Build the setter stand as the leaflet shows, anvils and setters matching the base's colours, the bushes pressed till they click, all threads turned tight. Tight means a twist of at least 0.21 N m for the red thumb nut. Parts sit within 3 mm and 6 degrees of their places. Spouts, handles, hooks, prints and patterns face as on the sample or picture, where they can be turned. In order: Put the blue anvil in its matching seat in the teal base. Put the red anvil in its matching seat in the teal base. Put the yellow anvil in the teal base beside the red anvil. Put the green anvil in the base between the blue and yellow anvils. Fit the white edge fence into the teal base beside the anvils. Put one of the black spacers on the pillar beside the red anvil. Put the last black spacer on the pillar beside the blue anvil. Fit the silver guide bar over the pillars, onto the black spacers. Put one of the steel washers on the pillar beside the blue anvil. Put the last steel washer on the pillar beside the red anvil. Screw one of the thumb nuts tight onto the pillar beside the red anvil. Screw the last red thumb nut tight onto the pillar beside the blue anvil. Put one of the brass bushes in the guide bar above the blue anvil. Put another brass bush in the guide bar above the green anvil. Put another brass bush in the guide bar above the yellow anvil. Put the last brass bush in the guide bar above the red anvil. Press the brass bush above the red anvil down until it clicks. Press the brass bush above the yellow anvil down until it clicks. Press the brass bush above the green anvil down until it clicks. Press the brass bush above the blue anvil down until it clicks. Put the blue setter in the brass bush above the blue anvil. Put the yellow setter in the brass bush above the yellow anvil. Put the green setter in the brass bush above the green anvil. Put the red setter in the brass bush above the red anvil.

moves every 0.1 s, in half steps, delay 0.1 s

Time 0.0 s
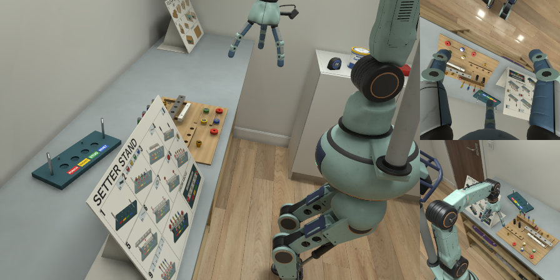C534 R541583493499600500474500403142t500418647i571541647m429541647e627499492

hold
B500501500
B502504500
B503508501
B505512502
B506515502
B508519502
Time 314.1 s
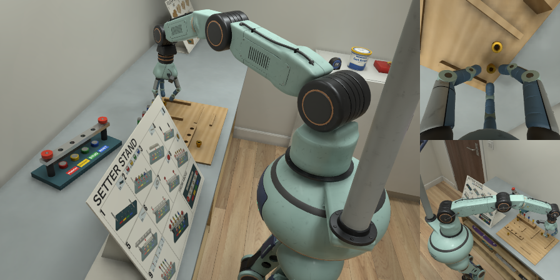C534 R469660560500600500402500518037t500473647i523513646m477513646e519569493

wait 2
R499506498t500502499i497499499m502499499
R498512496t500508497i490495496m509495496
R498518496t500503499i497499499m503498499
R499520498t500508497i491495496m509495496
R500518500t500499501i500500501m500500501
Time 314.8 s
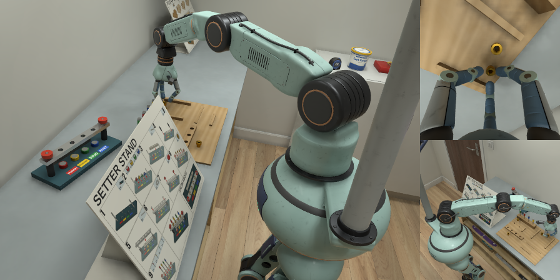C534 R469662560500600500402500518025t500478645i517510644m483510644e518571493

R500514500t500506498i492495497m508496497
Rt500499501i501500501m499501501
R500502500t500496502i505503503m495503503
Ri508505504m492504504
Ri505503503m495503503
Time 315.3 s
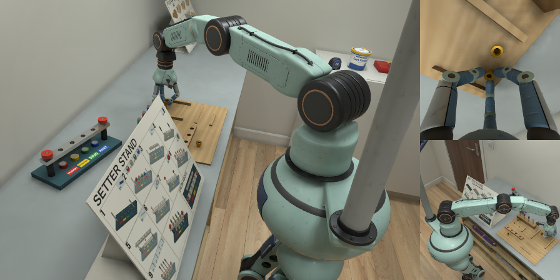C534 R469665559500600500402500518021t500480645i515509644m484509644e518573494

Ri502501501m498501501
hold
Rt500505500i494497499m505497499
hold
Rt500505500m505497500
Rt500505500i496497500m504498500
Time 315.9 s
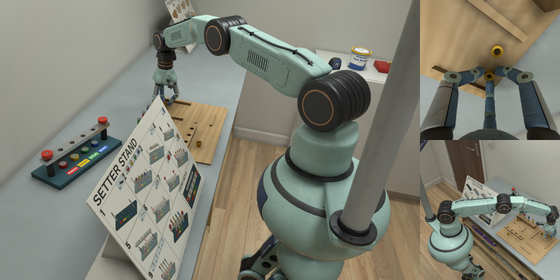C534 R469665559500600500402500518022t500481646i516509646m484510646e518573494

Rt500505500i496498500m504498500
Rt500502500i496498500m505497500
Rt500502499i497498498m504498498
Rt500505497i493496496m508495496
Rt500509495i489494493m511493493
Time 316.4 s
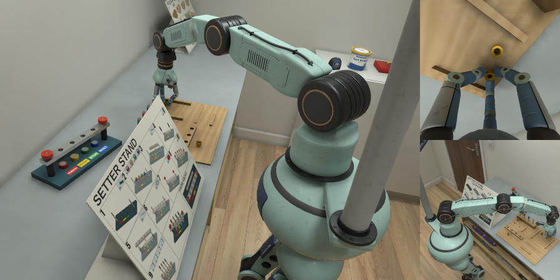C534 R469665559500600500402500518016t500483647i514508647m486508647e518573494

Ri490494494
R500498500
R500490500500496500500
R498478496500492500500m510494494
R493468490500488500500
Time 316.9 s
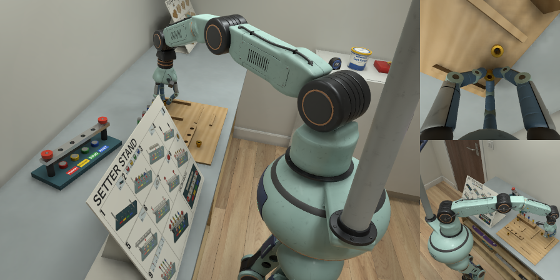C534 R469664559500600500401500516014t500484646i513507646m487508646e518572494

R488462479499486498500
R479458464499486498500
R469460448500484500500
R459462435500484500500
R455464426500484500500
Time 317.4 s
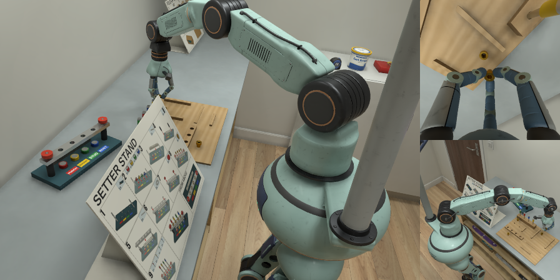C534 R464654552500600500400500504014t500484646i513507646m487508646e516559489

R450470422500484500500i491495496m509493495
R449474418497484499500
R448476416497486499500
R448478416500486500500
R449480418500484500500
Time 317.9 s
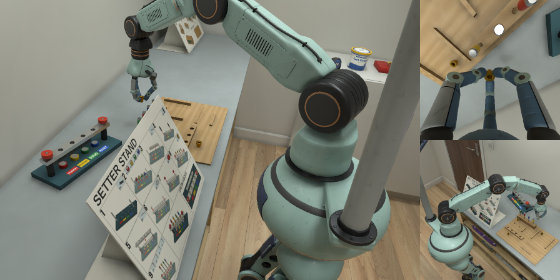C534 R449645527500600500401500488015t500484646i513507646m487508646e509547476

R450482415498484501500
R448482416498484501500
R448484416500484500500
R448486416500484500500
R449488418500484500500
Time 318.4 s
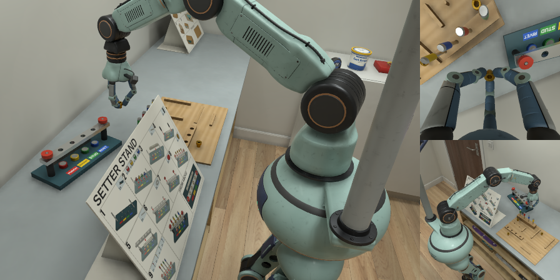C534 R435641504500600501404500473015t500484646i513507646m487508646e503541463

R450490422500484500500
R456496430498486501500
R462502438498486501500
R467506449500484500500
R476512463500486500500
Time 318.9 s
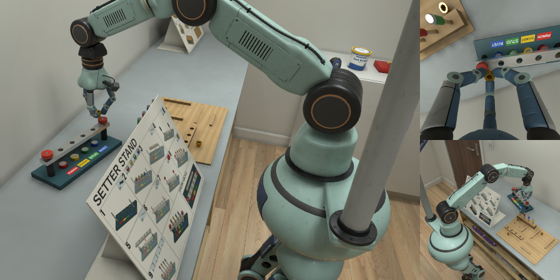C534 R423639485500600500408500460015t500484646i513507646m487508646e497542453

R484520474498492501500
R492522488498496501500
R498520496
R500514500
R501510502
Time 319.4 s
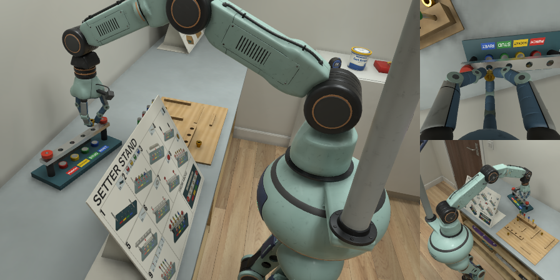C534 R419644479500600500412500453015t500484646i513507646m487508646e494546450

R501506502
R500504500
hold
hold
hold
R502502499503500501500
